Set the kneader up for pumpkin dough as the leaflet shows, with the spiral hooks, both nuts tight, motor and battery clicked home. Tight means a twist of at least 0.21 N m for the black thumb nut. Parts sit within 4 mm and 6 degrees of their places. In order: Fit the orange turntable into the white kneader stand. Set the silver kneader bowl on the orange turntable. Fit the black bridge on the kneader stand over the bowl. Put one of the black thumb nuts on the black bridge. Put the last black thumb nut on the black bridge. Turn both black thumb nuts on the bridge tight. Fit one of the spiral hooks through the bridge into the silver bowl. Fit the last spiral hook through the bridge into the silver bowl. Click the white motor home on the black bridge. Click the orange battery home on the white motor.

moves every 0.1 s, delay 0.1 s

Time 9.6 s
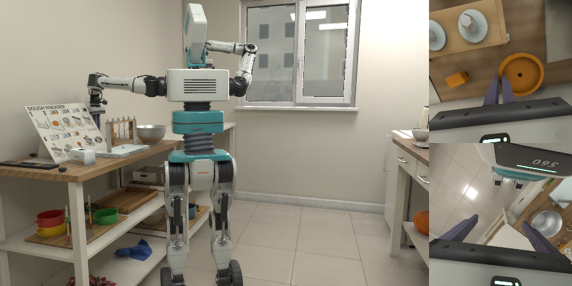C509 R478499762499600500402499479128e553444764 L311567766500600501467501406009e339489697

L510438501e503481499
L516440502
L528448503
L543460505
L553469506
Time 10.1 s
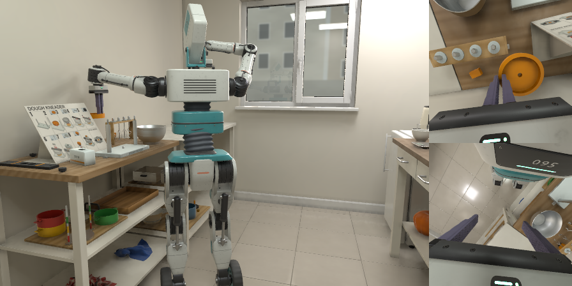C509 R478499762499600500402499479128e553444764 L319536767500600501467501406009e340481696

L556474506
L548479505e504487506
L536485504
L521491502
L508497501
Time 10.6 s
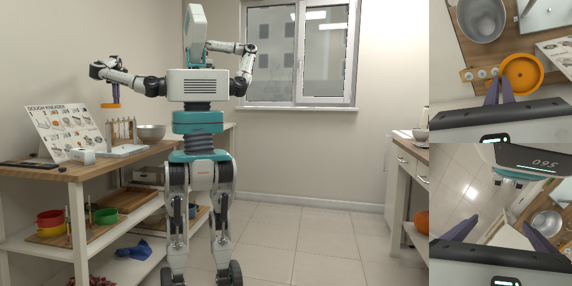C509 R479499762499600500402499479128e553444764 L345522770499600501467500406009e342475697

hold
hold
hold
B497500498
B490500492
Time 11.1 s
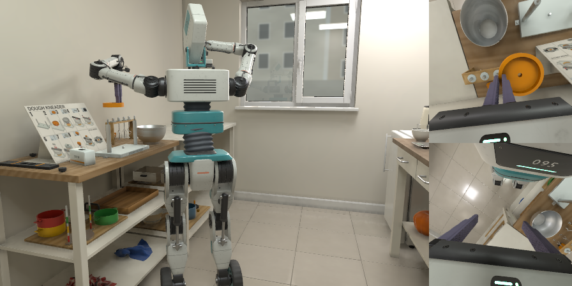C509 R478499762499600500402499479128e553444764 L347521770500600501467501406009e342475698

L501499499 B478500483
B467501474
L502498498500501501500 B457501467
B449502460
R501500499 L500499500 B442502455
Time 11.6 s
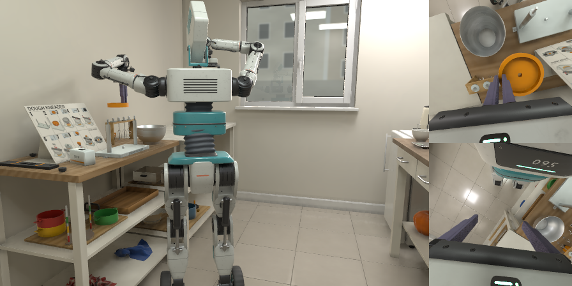C509 R488499745499600500401499488128e561444745 L358522766500600500458500409009e346475694

B437503451
B435503450
L500499499 B435503449
B437503450
B441503453
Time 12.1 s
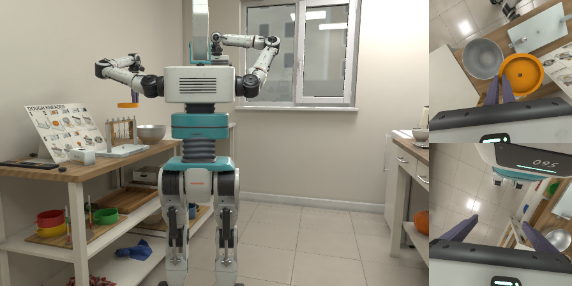C509 R503499707499600500400499507128e574444694 L379521752500600500441500419009e354474685

B446502458
B454502464
B463501471
B473501479
B484500487
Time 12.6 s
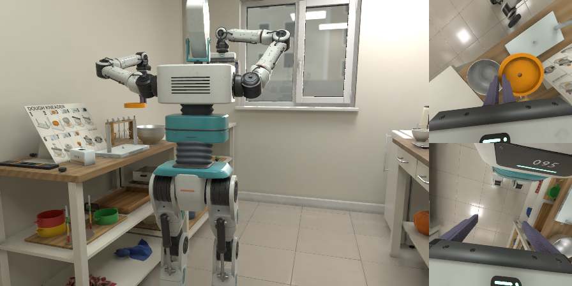C509 R509499679499600501402499520128e578444652 L392521740500600501431500428009e359475676

R499500502 L499500500 B494500497
L499501501 B494500510
B486500524
L498499498 B476499538
L498497495500499500500 B467498551
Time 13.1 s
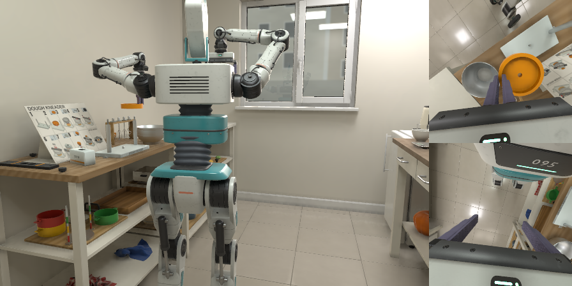C509 R506499673499600500402499517128e576444646 L387522731500600500433500426009e357475668

B461498561
B457498568
R499500500 L499499499 B455497571
B455497571
B457497568
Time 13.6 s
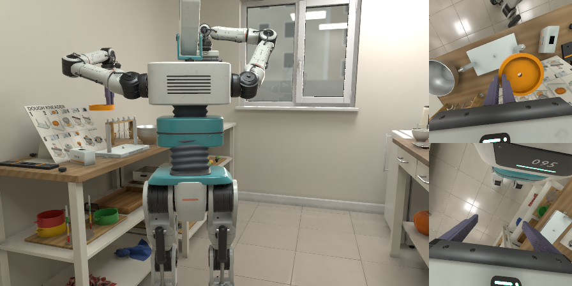C509 R486499655500600500400500493128e561444647 L356522681500600500454500411009e343475617

B461498562
L501500501 B467498552
L501500502 B475499540
B484499527
R501501502 B493500513
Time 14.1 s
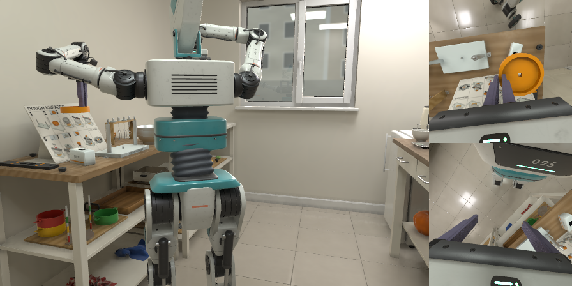C509 R474499638500600500404500473128e548444645 L342521638500600501473501404009e342475568

R501501502 L501500503 B503500509
B515500517
L499500501 B526501532
L498501500 B535502547
B543502558
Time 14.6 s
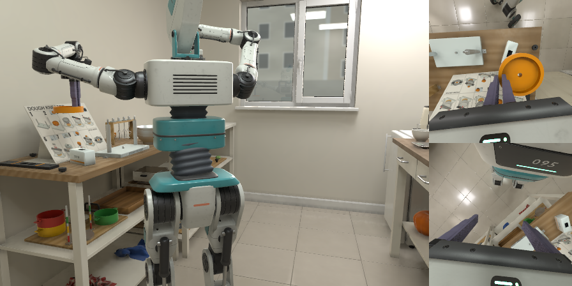C509 R466499644499600500406499465128e541444654 L334521633500600500481500402009e341475562

R499500500 L499500499 B548503566
B552503570
R499500500 B552503571
B550503569
B546503563
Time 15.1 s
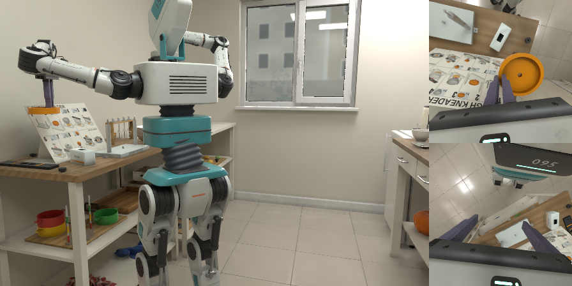C509 R434499663500600500418499442128e506444691 L309521619500600500506500400009e334475552

B540503553
B531502541
L501499500 B520501528
B508500513
R503499499 L502498501
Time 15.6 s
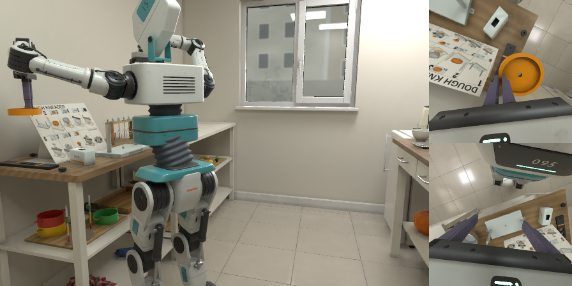C509 R411499671500600499429500430128e474444712 L295522607500600500522500403009e331475544

hold
hold
hold
hold
hold
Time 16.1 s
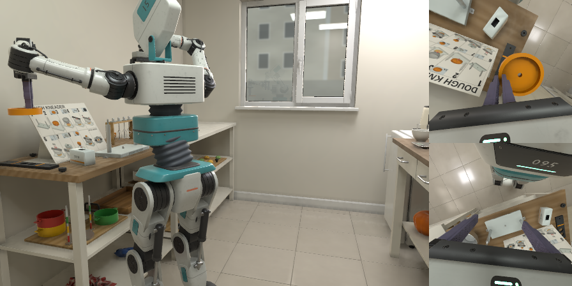C509 R412499671500600500429499430128e473444712 L296522608500600500522500403009e331475544

L507500508500495500500
L515500518500490500500
L525501530499483500500
L533501540499477500500
L538502545500474500500e498483527
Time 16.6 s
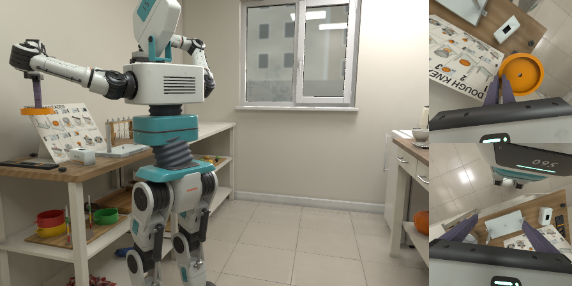C509 R412499670500600500429499430128e473444712 L304522617500600499541500409009e330473548

L540502547501472500500e500481529
L540501547501472500500e500482535
L540502547500472499500e502483539
L540502548500472499500e505483542
L539502548500472500500e508483544
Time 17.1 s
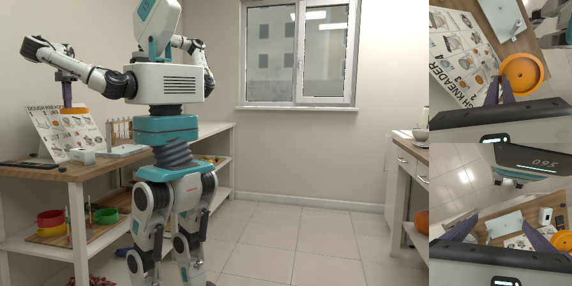C509 R412499671500600500429500430128e473444712 L326523643500600499581500442009e330463566

L539501548501472500500e511484546
L540502548501472500500e515486547
L540502548500472500500e519488548
L538505546500473500500e521491547
L532520539501478500500e516500539
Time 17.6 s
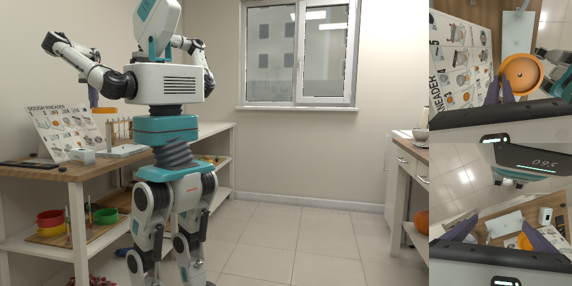C509 R412499671500600500429500430128e473444712 L347525669499600499600501491009e337455592

L524538529501483500500e509509531
L515551520501488499500e503516525
L510557515501491499500
L509558512501493500500
L508554511501494500500
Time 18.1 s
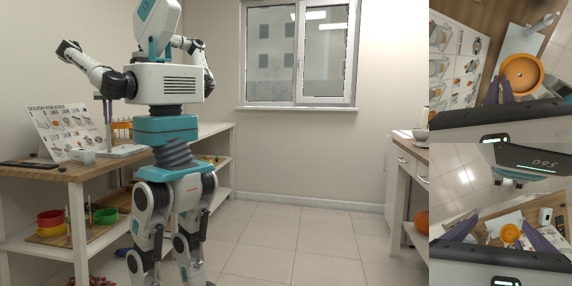C509 R412499671500600500429499430128e473444712 L358549681499600499598501518009e342460610

L505542507
L502527503
L501513501
L500503500500499500500
hold
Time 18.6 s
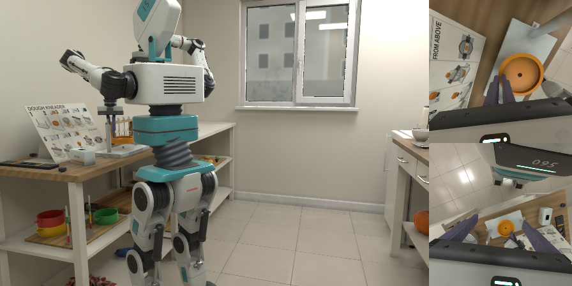C509 R412499671500600500429499430128e473444712 L360566684499600500598501522009e342470617

hold
L499502499500500499500
L499505499500500498500
L499507499500500498500
L499507500
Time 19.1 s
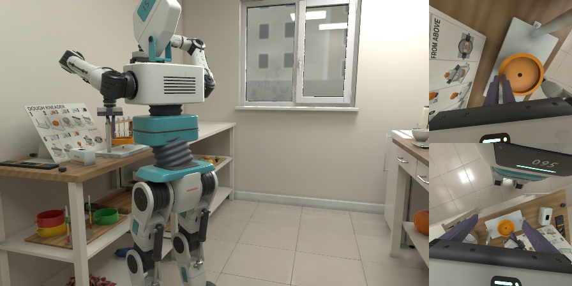C509 R412499671500600500429499430128e473444712 L360567684501600499597500523009e342470617

L499506500500500499500
L500506500
L501507500
L501509500
L500510500
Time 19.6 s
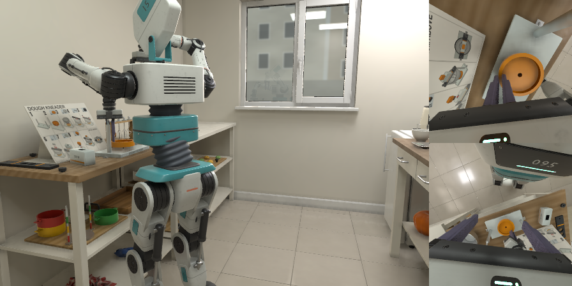C509 R412499671500600500429499430128e473444712 L360571684502600499597499523009e341473618

L500509500
L500506499
hold
hold
R500500500500500500460 L500500500500501500519
R500500500500500500460
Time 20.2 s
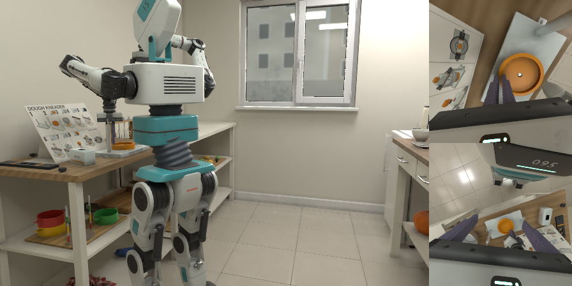C509 R412499671500600500429499430128e473444712 L360575684502600500597498523009e341475618

R500500500500500500460
R500500500500500500460
R500500500500500500460
R500500500500500500460
R500500500500500500480
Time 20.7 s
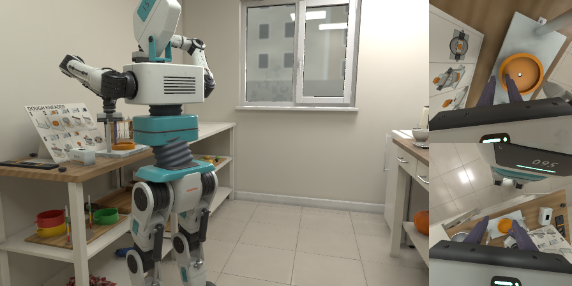C509 R412499671500600500429499430057e473444712 L360575684502600500598499522028e341475618

hold
R500501501500501500500 L500498500
R500505508500505500500 L500489500
R500511517500511500500 L500477500
R500519530501519501500 L500463500
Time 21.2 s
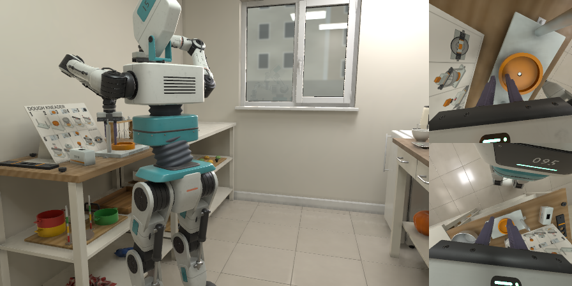C509 R412500672500600500426499432037e474444713 L360573684502600500597498522028e341474618

R500526541501526502500 L500454500e505475492
R500530548501531502500 L500450500
R500532551501533502500e520514512 L499451498499498500500
R500532552502533502500e518514510 L491458489499490500500
R500531551502532502500e515515510 L483466480499481500500
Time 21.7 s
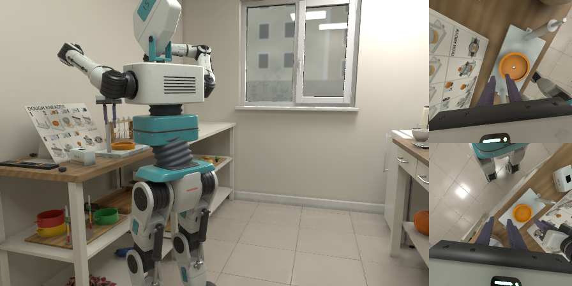C509 R412514694498600501403498476037e483452720 L360549683502600500597499523028e343462613

R500532551501533502500e513516510 L474477469499472500500
R499533552501533503500e510515509 L467487461499465500500
R499532552501533503500e508515508 L464491457499462500500
R499531551501533503500e505515507 L464491457499461501500e489496455
R500530549501531503500e503515507 L464490457499461501500e486506455
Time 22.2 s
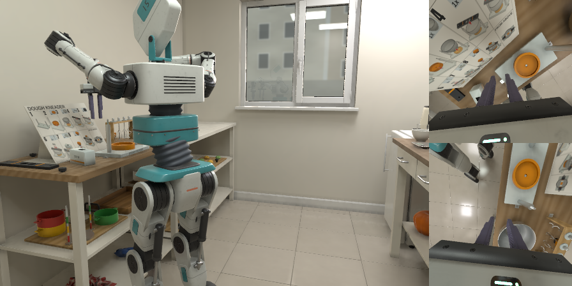C509 R412532723496600504407494537037e490460725 L345537666502600500571499570028e338454593

R500528546501528503500e501513506 L464490457499462501500e486511455
R499522535501522503500 L464491457499462500500e488515456
R499514522501515502500 L464491457499461500500e491516459
R499505510501507501500 L464490457499461501500e494517461
R499501503 L464490457499461501500
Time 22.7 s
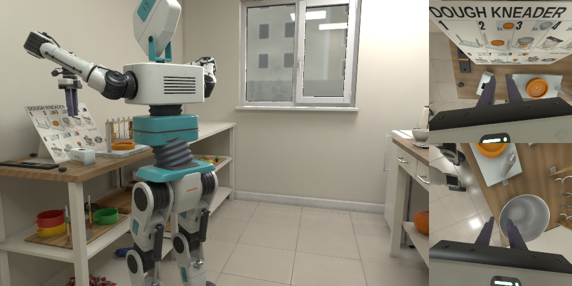C509 R412545743494600507433491574037e490467728 L327532645501600500512499599028e332460568

L463491457499462500500
L463491457499462500500e500515471
L464492458499461501500
L465498458499462501500
L469518463499467501500
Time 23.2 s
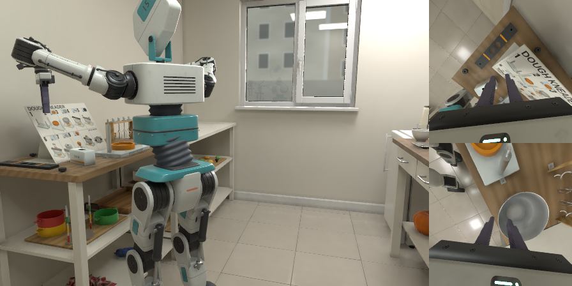C509 R412546744494600508436490576037e490467728 L305526619501600501436500577028e331468549

L474540470499473500500e498527483
R500500500 L481556478499480500500e497533485
L486561485499486501500e498529489
L490562489500490501500e498525493
L493559491500492501500e498521496
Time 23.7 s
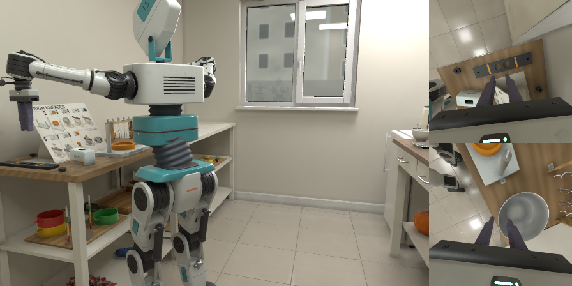C509 R412546744494600508436490576037e490467728 L292548604500600500408501540028e331482540

L495546493500494501500
L497531496500496500500
L498515499
hold
hold
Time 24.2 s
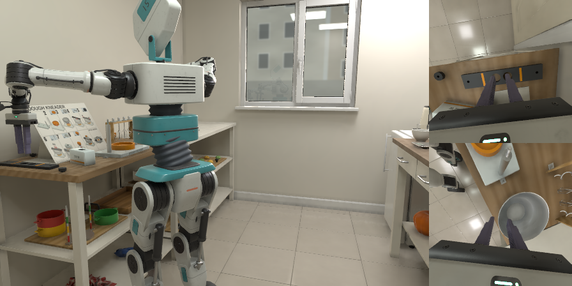C509 R412546744494600508436490576037e490467728 L290570601500600499405501530028e330489539

hold
hold
R500508500 L500500500
R500516501
R501523501499500500500
R501526501
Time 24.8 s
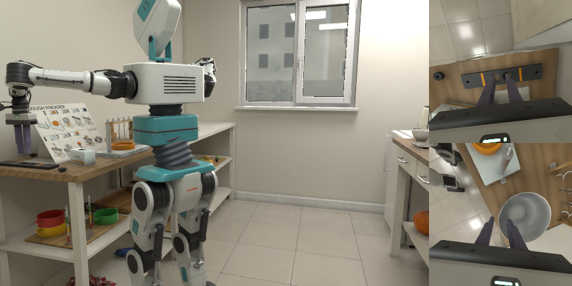C509 R412549744494600508436490576037e489468729 L290570601500600500405500530028e330489539

R500523501e500516505
R500519500e500516505
R500517500
R500514500
R500508500
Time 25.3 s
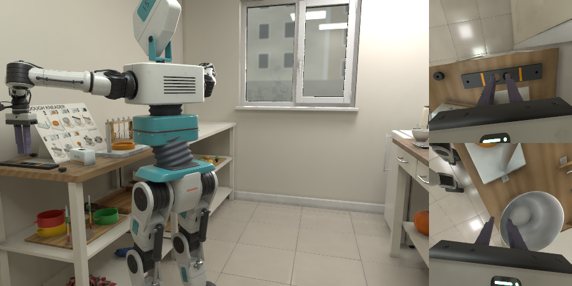C509 R413560745494600507436491576037e489475731 L290570601500600500405500530028e330489539

hold
R500500500
hold
R500500500500500500464
hold
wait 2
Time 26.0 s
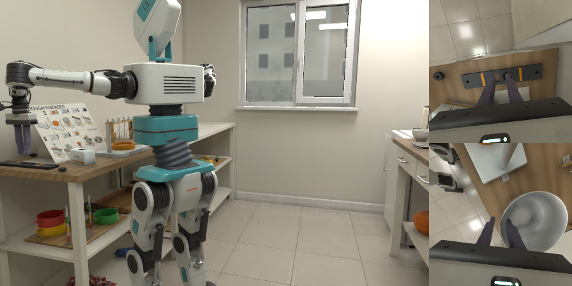C509 R412563745494600507436491576022e489476731 L290570601500600500405500530028e330489539

hold
hold
R500499500
R500490500
R500478499
R497463495501497501500
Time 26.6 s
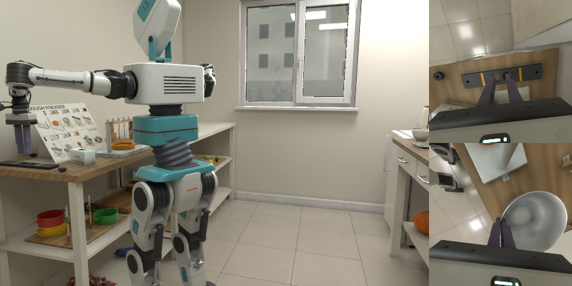C509 R413562744495600506436492576004e489476731 L290570601500600499405500530028e330489539

R496451489501493501500
R495443485501491501500e502478492
R494441482501490500500e500475490
R494441481501489500500e498477490
R494442481501489501500e497478490
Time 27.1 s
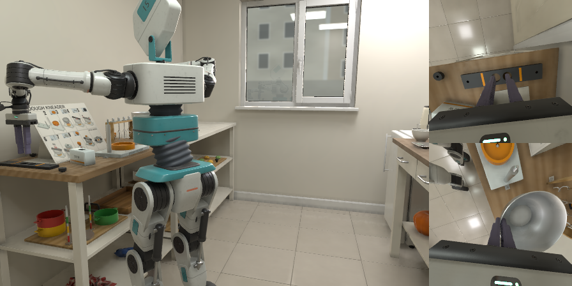C509 R411536738494600505427492568004e489466728 L290570601500600499405500530028e330489539

R493443479501489501500e495478489
R492447474500486501500e492480489
R489464462500479501500e490485491
R485483450501472501500e487490493
R483495443501468501500e483492494
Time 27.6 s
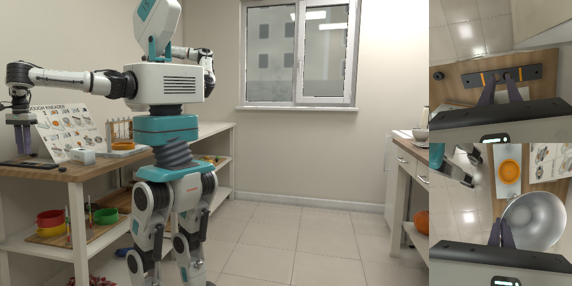C509 R406508724493600503411492544004e485455722 L290570601500600499405500530028e330489539

R483501442500468501500e481495495
R485514448499471502500e481500498
R487528457500476502500e483506501
R491543472500485502500e487512505
R495554486499492501500e491518509
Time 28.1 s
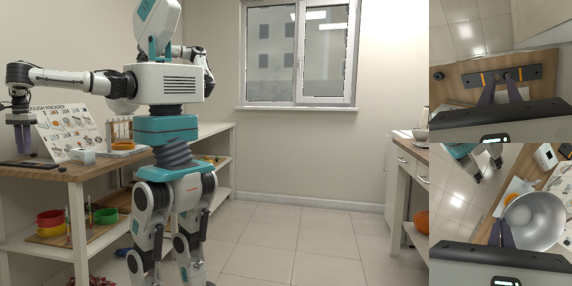C509 R398514695492600499401492490004e474454720 L290570601500600499405500530028e330489539

R498558495e494521511
R500555499e495521511
R500542500e497517508
R500527500e498511505
R500512500
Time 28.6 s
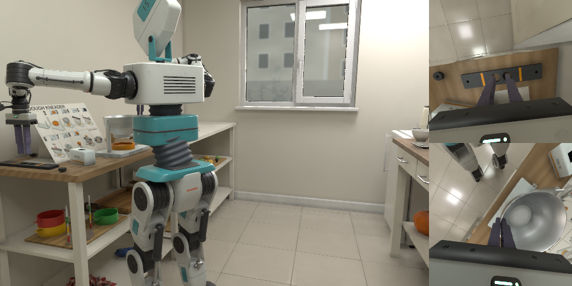C509 R397542691492600498402492483004e469463725 L290570601500600500405500530028e330489539

hold
hold
R500498500500500502500
hold
hold
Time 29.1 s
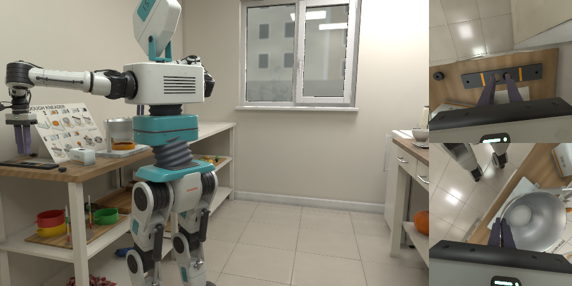C509 R397545691491600498402491483004e469465725 L290570601500600499405500530028e330489539

R499500499501500499500 L501509503
R497500499503500496500 L501518506501500500500
R495501499503500494500 L501524507
R495502499501500495500 L501525507
R497504499 L501522505
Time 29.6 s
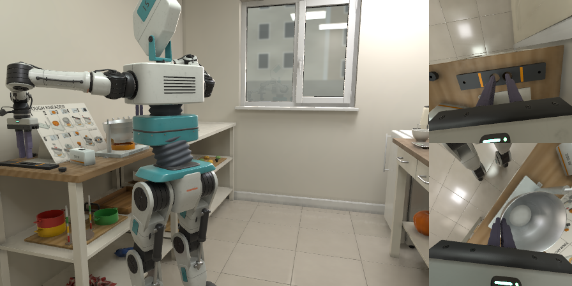C509 R396546691498600501402498482004e463464723 L290577603500600500405500530028e329490541

R498506500 L500516502
R498507500500500503500 L500508500
R499508499500500505500
R502508500499500507500
R504508501498499507500 L501500500
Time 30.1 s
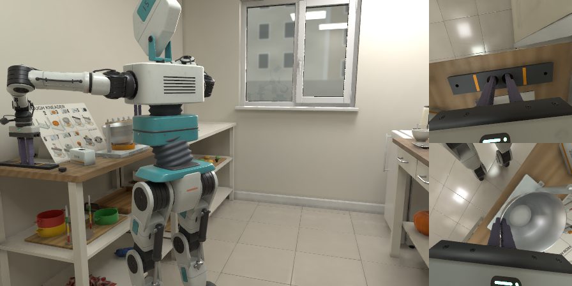C509 R395550691497600502402498483004e461465723 L290584604500600500405500530028e328491544

R505508501499500506500
R505507501499500505500
R503503500
hold
hold
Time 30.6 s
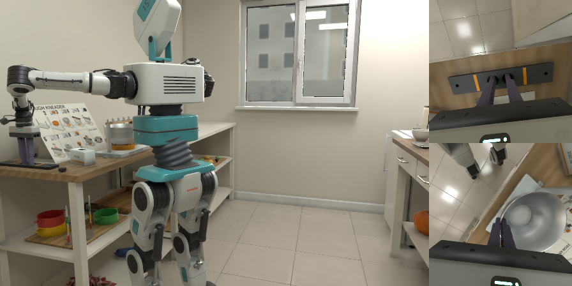C509 R397554691488599499402488482004e469468727 L290584604500600500405500530028e328491544

hold
R500501500501500500522 L500500500500500500472
hold
hold
R500501500500500500500 L500500500
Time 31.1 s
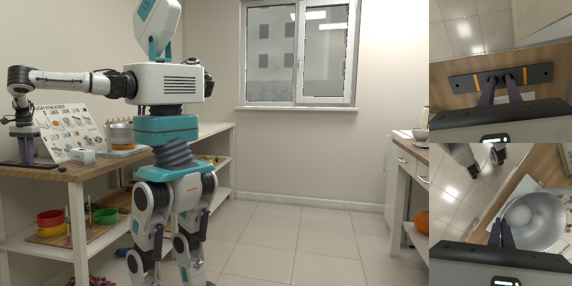C509 R397554691488599500402488482004e468468727 L291584604500600500405500530028e328491544

hold
hold
hold
hold
R500495500 L500495500
R500485500 L500486500
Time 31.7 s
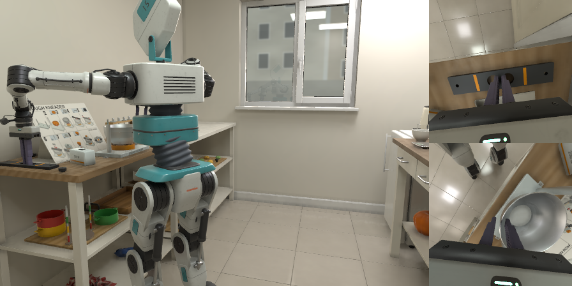C509 R397554691488599500402488482026e468468727 L290584604500600500405500530008e328491544

R505473499e508486495 L499477497
R512465498500500499500 L497470491
R526467494500500497500 L498462490
R544477491500500495500 L500453494500501500500
R555486489500500494500 L502445499499502500500
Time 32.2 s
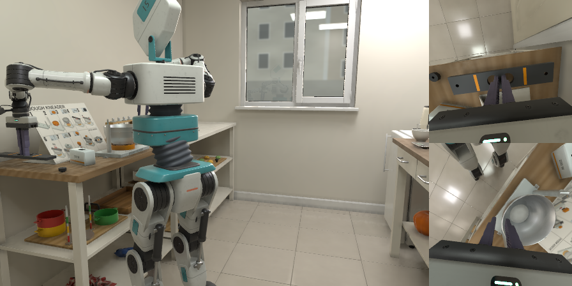C509 R403540690490600500402490482026e475462725 L290571601500600501405500530008e330490539

R558489488500500494500e538495500 L504440502499502500500
R550491490500500495500e533495497 L505437504500502500500
R537494492500500496500 L505436505500503500500
R522497495500500496500 L505437505
R509499499 L505437505500502500500
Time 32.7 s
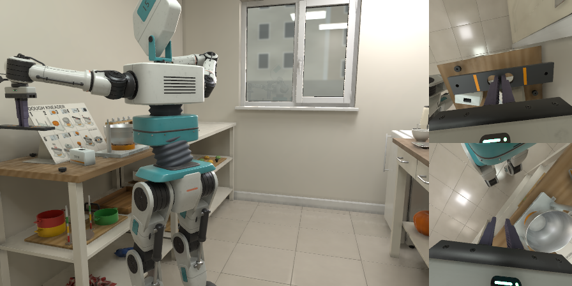C509 R429534684498600500402498482026e493460725 L292538602500600501406500534008e331483539

L510442510500505500500
L521452520500511500500
L532467530499516500500e500478519
L541485538500520500500e500483517
R500500500 L545497542500522500500e498488520
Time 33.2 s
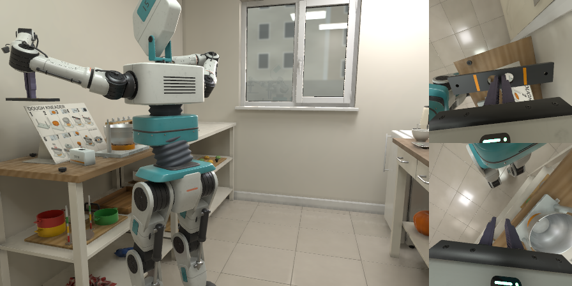C509 R432534684500600500402500482026e494460725 L301511611500600500413500549008e330472548

L547502543500522500500e498488524
L547504544500523499500
L547506544501523499500
L547508543501522499500
L547511542501522499500
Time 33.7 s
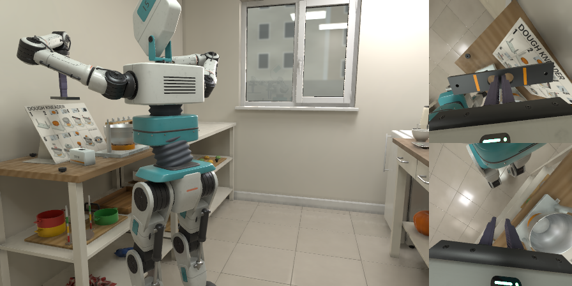C509 R432534684500600500402500482026e494460725 L326511634499600500441500581008e330465562

L546513543500522499500
L546514543500522499500e506493544
L546514543501522499500e509494545
L546514542501522500500
L545514542501523500500
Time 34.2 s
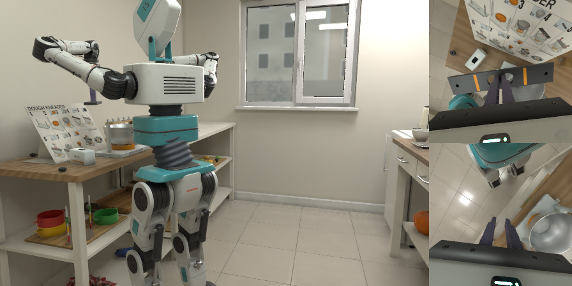C509 R431534684500600500402500482026e494460724 L349517655500600499475501597008e332461586

L545513543501523499500
L545513542501522499500
L544513541501521500500
L535515533501516500500
L520517520501509499500
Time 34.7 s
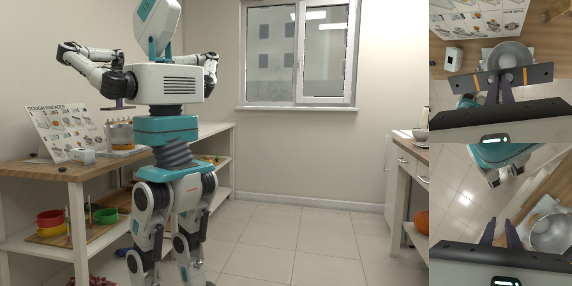C509 R431534684500600500402500482026e494460724 L377526679500600499521501598008e343463613

L507515508501504499500
hold
L500501500
hold
hold
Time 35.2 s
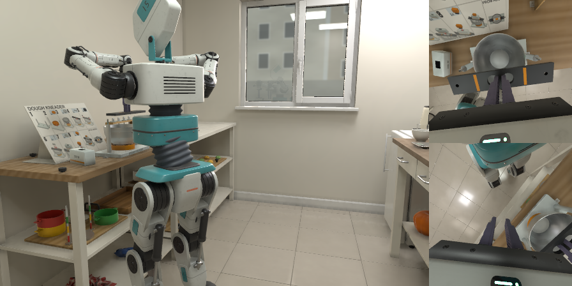C509 R431534684500600500402500482026e494460724 L382531685501600500530500595008e346466619

L495501501
L490502503
L485504505
L484505505
L485505505
